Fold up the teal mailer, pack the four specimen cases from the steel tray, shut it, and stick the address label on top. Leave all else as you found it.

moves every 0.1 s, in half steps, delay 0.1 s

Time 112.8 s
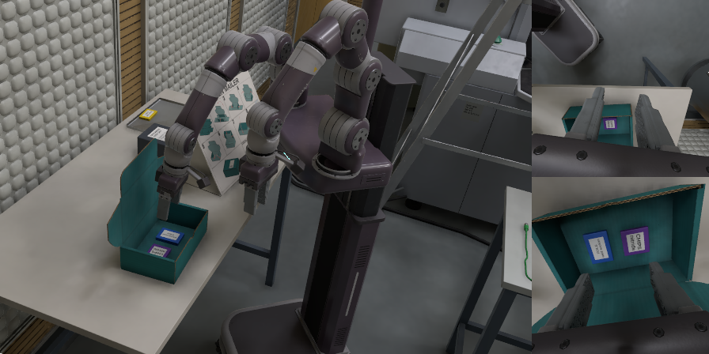C534 R463743569488599503473500404069e499640611 L517706527501600501449501414040e555603563

R523414617
R523416620503502501500
R523418620
R521422624504500502500
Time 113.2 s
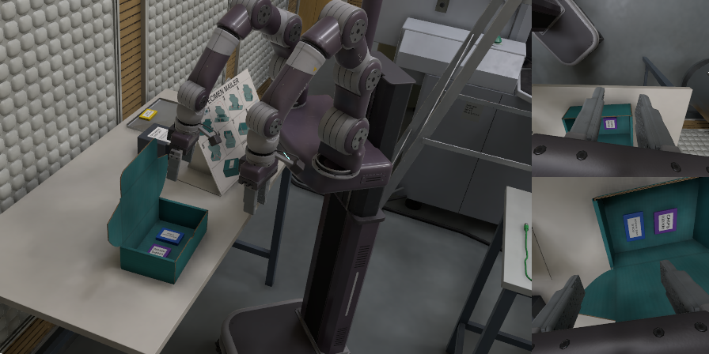C534 R467725591487599503472499404094e506619628 L517706527501600501449501414040e554603562

R514428628504500502500
R505438632504500502500
R494450637504500502500
R486462640505500504500
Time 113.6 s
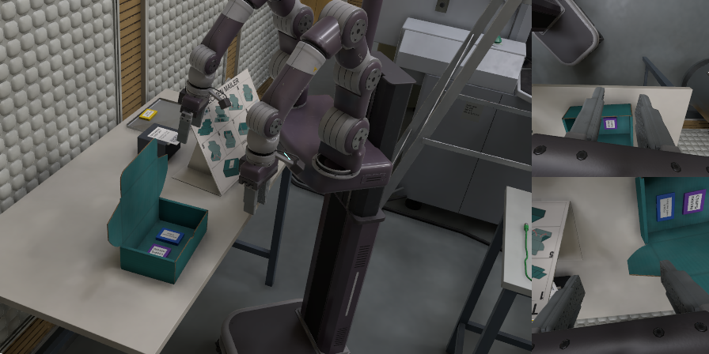C534 R469711617485599503473499404094e516606648 L517706527501600501449501414040e554603562

R474476640
R466486639505500504500
R460492641
R457498640505502504500
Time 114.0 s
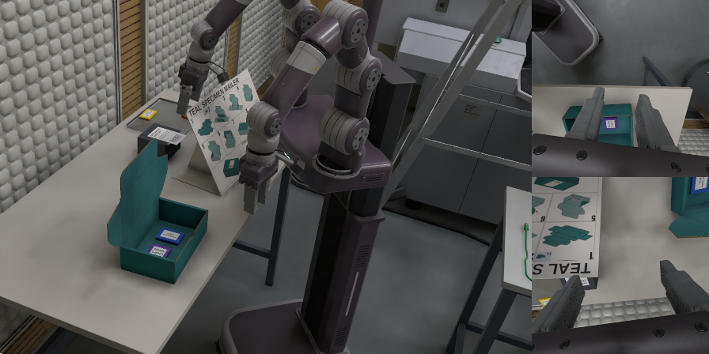C534 R464705645483598504473499404094e522602660 L517706527501600501449501414040e554603562

R456500638503502505500
R459500639503500505500
R457498640504500507500
R455502641
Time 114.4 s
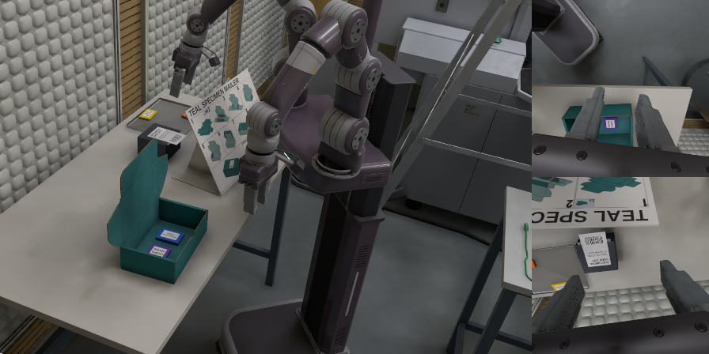C534 R454705673481598504473499404094e518602668 L517706527501600501449501414040e554603562

R456510638505500504500
R455522637505500504500
R456538631503502505500
R455554627503502505500
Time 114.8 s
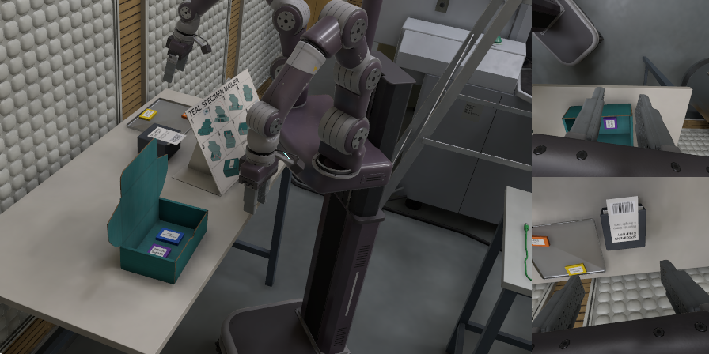C534 R445708701478597506474500404094e508607679 L517706527501600500449501414040e554603562

R456570617504500507500
R457582608
R459592600503500505500
R460596595503500505500
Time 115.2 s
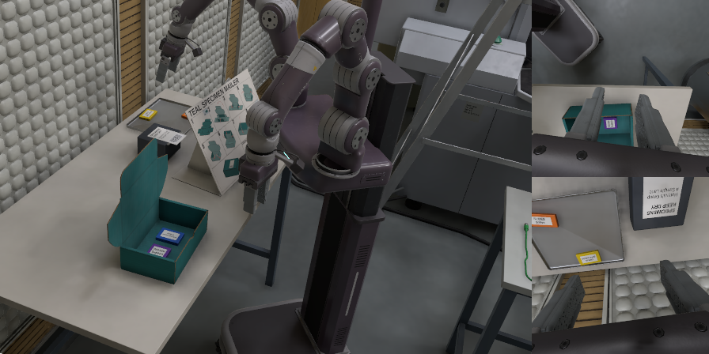C534 R435722725476597506473500404094e494620694 L516706527501600500449501414040e554603562

R460598595
R460600595503502505500
R460600595
R464594587
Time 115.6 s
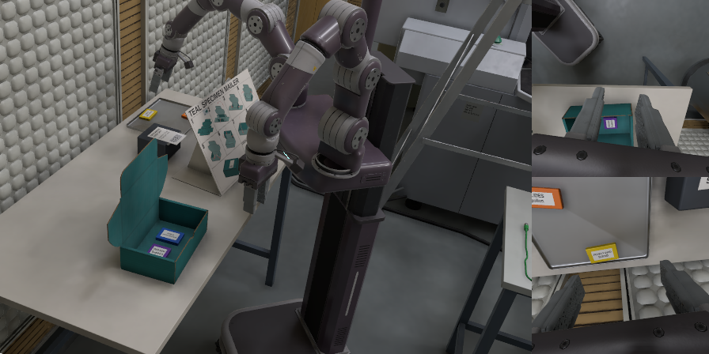C534 R426742744474596507473500404094e484641709 L516706528501600500449501414040e554603562

R479558555
R493522522
hold
hold
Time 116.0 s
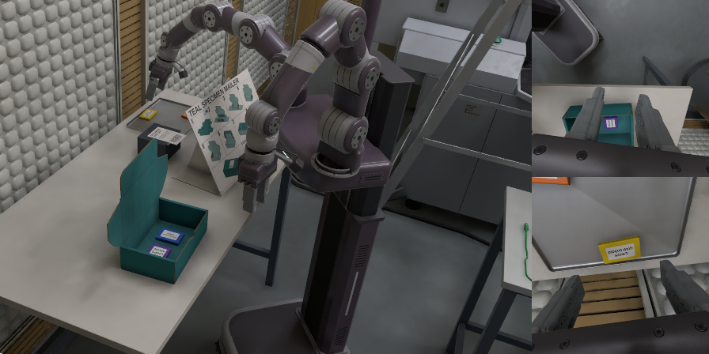C534 R421756756473596507473500404094e481659716 L516706528501600500449501414040e554603562

hold
hold
R499498503
R499498503
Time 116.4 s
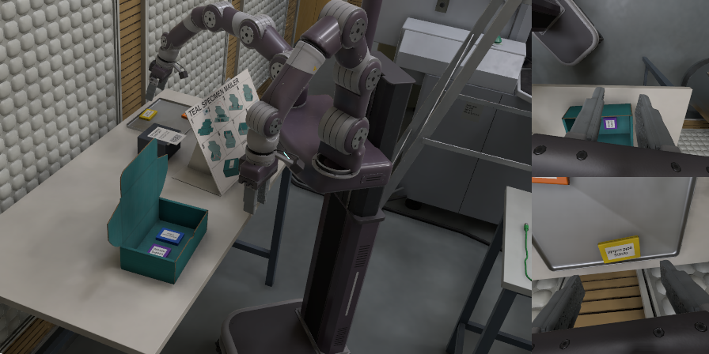C534 R421755756473596508473500404094e481659716 L516706527501600500449501414040e554603562

hold
hold
hold
hold
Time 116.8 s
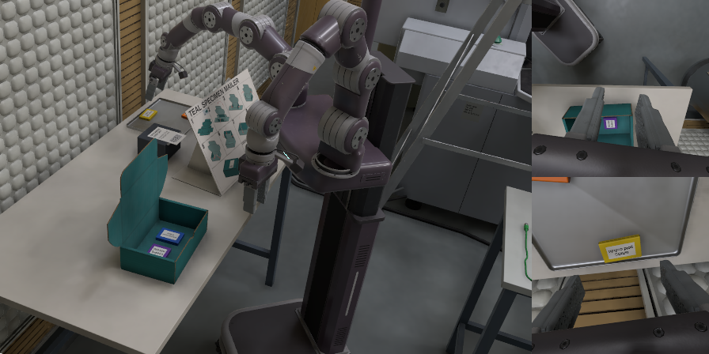C534 R421755756473596508473500404094e481659716 L516706528501600500449501414040e554603562

R489540502
R477580506501500497500
R475600505e478612507
R476586507e488610501 Le500500500
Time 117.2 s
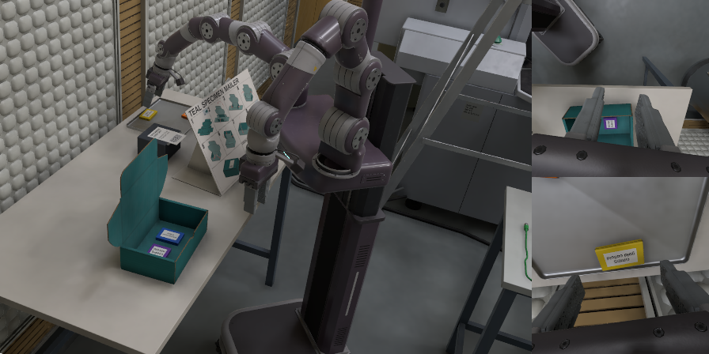C534 R418766757474596508473501404094e479669717 L517706528501600500449501414040e554603562

R485566506
R489544502
R497522499
hold
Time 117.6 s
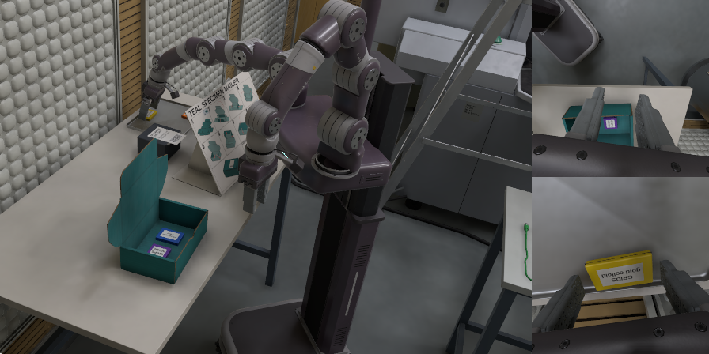C534 R414779758475596508473501404094e477689716 L516706528501600500449501414040e555603562

hold
R502498499500500500497
hold
R502498499500500500497
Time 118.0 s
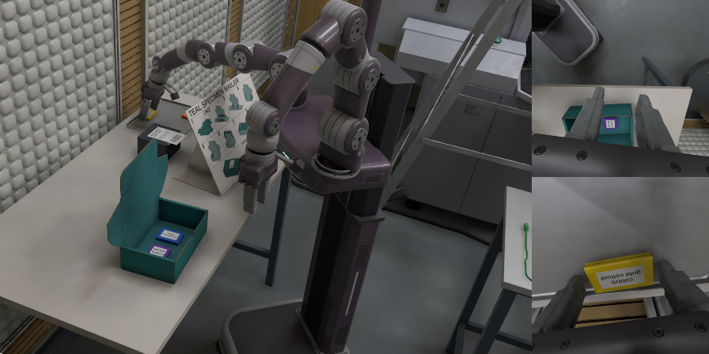C534 R414779758474596508473501404091e478691716 L516706528501600500449501414040e554603562

hold
R502498499501500502497
hold
R503498498500500500497
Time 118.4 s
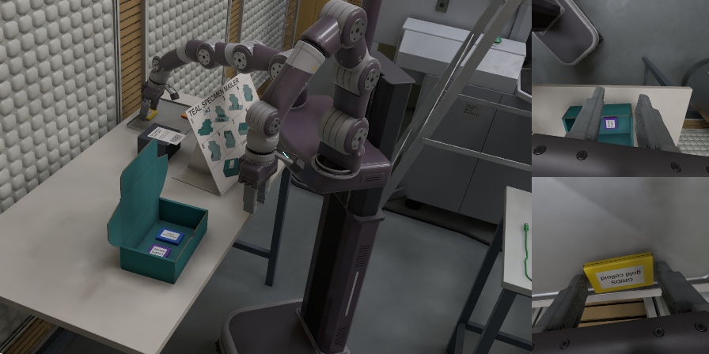C534 R414779758474596508473501404085e478691716 L516706528501600500449501414040e554603562

hold
R503496501500500500497
hold
R502496499500500500497
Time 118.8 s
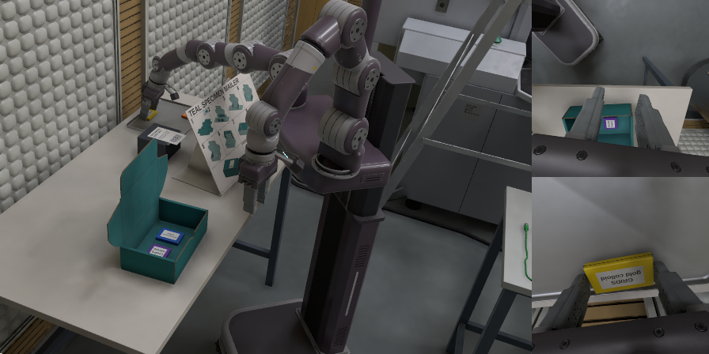C534 R414779758474596508473501404079e478691716 L516706528501600500449501414040e554603562

hold
R503498498500500500497
hold
R503498498500500500497
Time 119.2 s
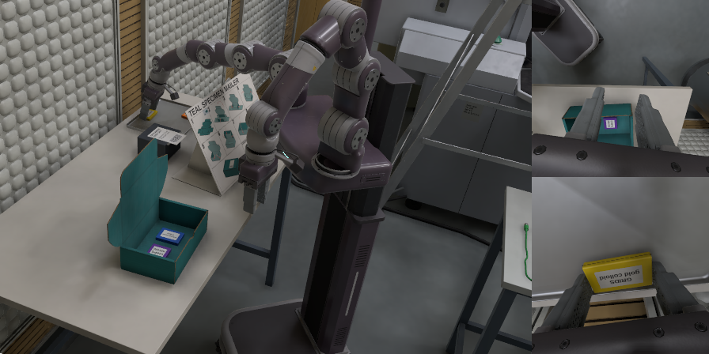C534 R414779758474596508473501404075e478692716 L516706528501600500449501414040e554603562

hold
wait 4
R513460491
R527420482
R534386472501496502500
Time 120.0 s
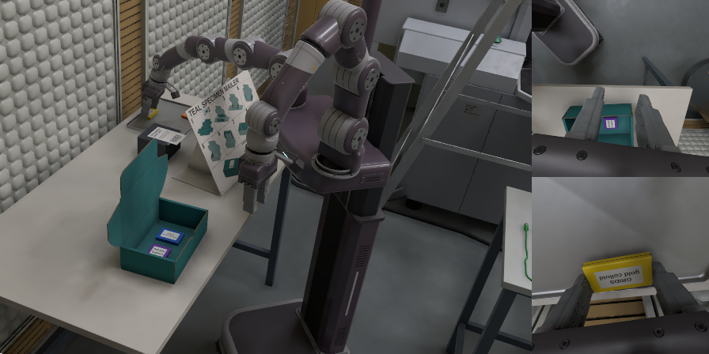C534 R415775757474596508473501404074e477687716 L516706528501600500449501414040e554603562

R544380454498488501500
R545376438499480498500
R545382424499470498500
R543386413499464498500
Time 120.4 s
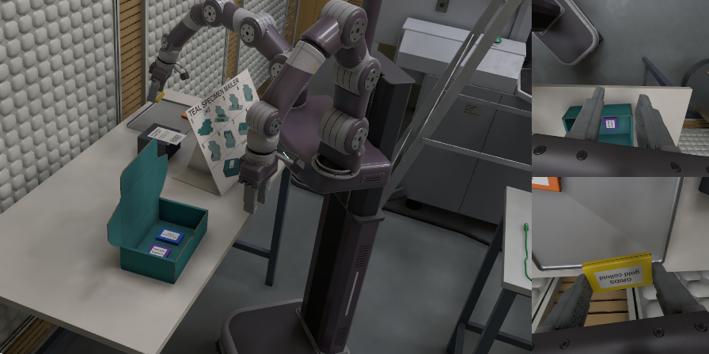C534 R423751747473596506482502402074e480654713 L517706527501600500449501414040e554603562

R544390408499460498500
R546390407499460498500
R546392407498460497500
R546394404498460497500
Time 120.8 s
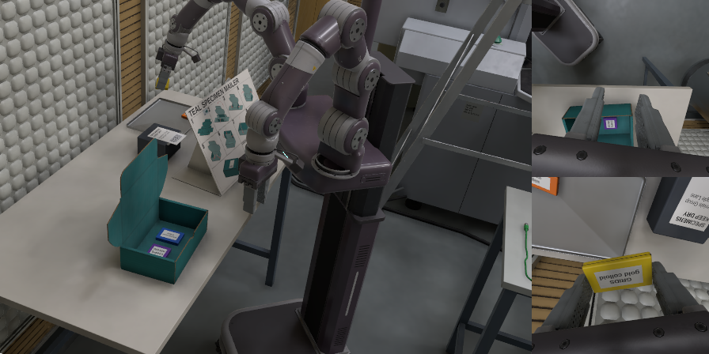C534 R432729729472596499510502401074e489629702 L516706528501600500449501414040e554603563

R546404397499460498500
R548418388497462499500
R548434378497462499500
R550450370498460497500
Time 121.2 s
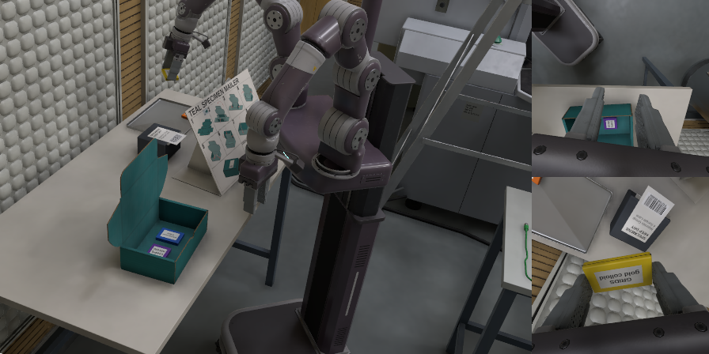C534 R441711708474596492536502407074e502612688 L517706527501600500449501414040e554603563

R549468365499460498500
R548482364499460498500
R547492359499460498500
R547494359496460498500
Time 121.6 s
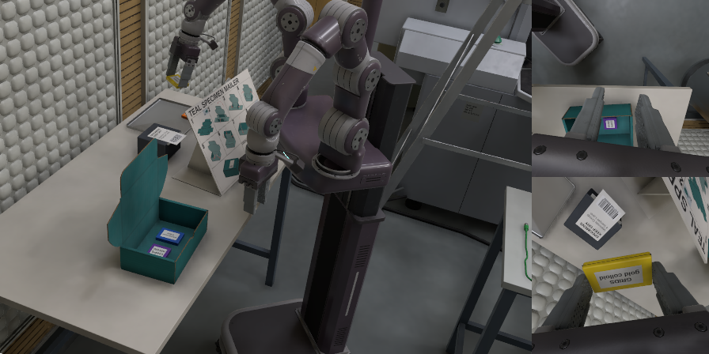C534 R451705680478597486561502421074e514605675 L517706527501600500449501414040e554603563

R547496359496460498500
R547496359497460499500
R549498361497460499500
R547502362497460499500
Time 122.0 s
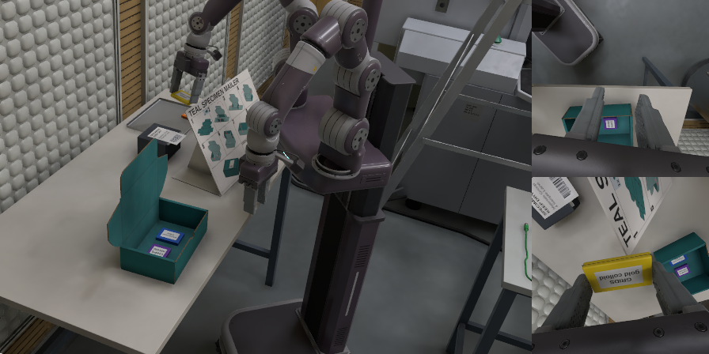C534 R461705651483597481580502440074e521602667 L517706527501600500449501414040e554603563

R541510361497460499500
R534524364497462499500
R525542365496466498500
R515558372496474498500
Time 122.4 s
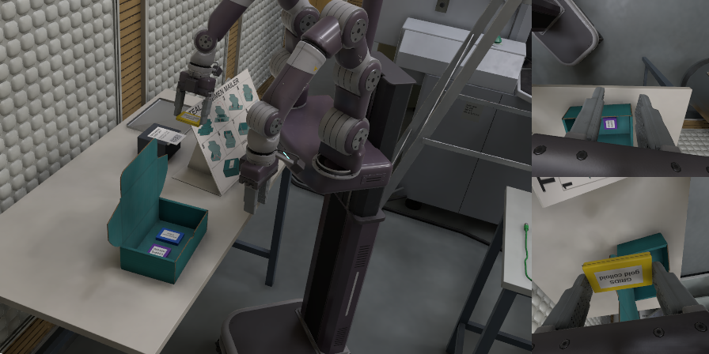C534 R469709623489597477593502464074e520603659 L517706527501600500449501414040e554603563

R506574377
R499584385
R493594394
R489600401
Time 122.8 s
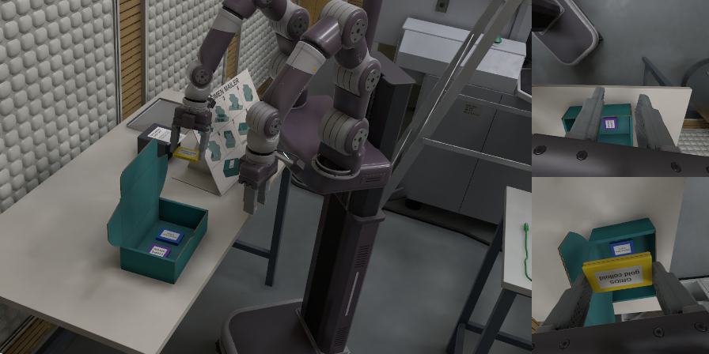C534 R470725599492597476596501472074e508612643 L517706527501600500449501414040e555603563

R487606410
R486614422
R485624438
R484626458
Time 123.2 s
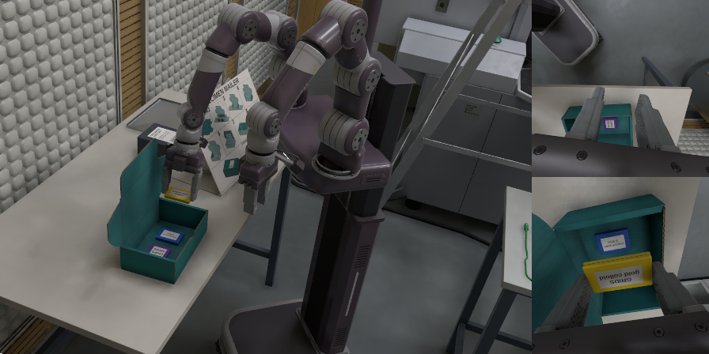C534 R467749581493597476596500472074e497631624 L517706527501600500449501414040e555603563

R483620475
R488606489
R491576497
R493548500
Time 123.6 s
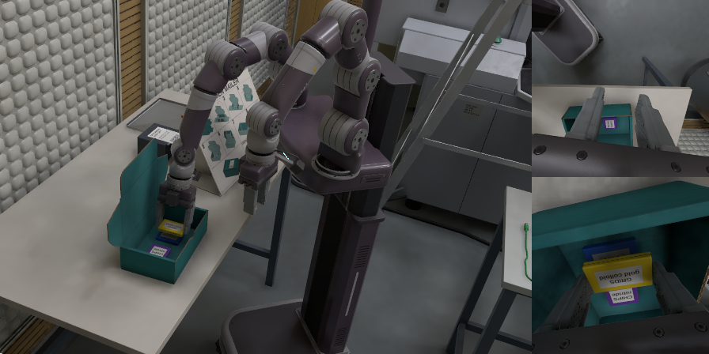C534 R464771577493597476596500472074e491654616 L517706527501600500449501414040e555603563

R496520501
R499504503498500501514
hold
R500500500
